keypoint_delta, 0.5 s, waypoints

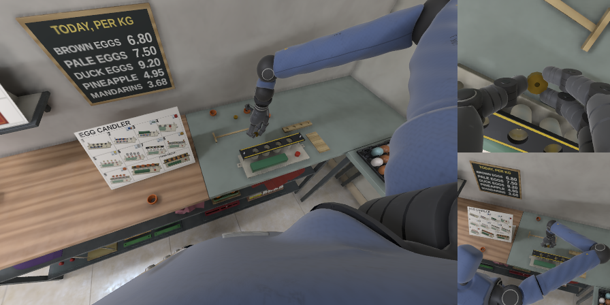R 144 705 590, 0 100 1, 71 0 71, 15, tips 0 -18 176, 15 20 178, -15 19 177. Base. Head -14 56. Camera 788, 0 83 55, 100 0 0

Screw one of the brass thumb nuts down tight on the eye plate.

R443459400514499506490500489t500509496i500491497m500492497
